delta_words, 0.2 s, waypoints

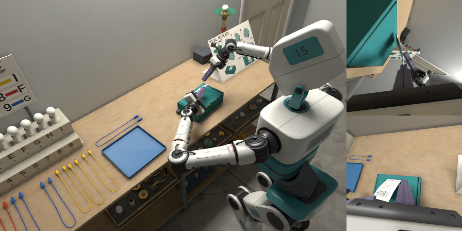R 135 954 1302, -53 84 3, 63 38 68, 0. L 117 938 1181, 38 7 92, -56 -78 29, 0. Base. Camera 1858, -4 69 72, 100 6 0

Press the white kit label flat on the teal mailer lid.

R left 18 down 6 near 18 tipaway 0 L right 6 down 19 near 4 tipaway 0
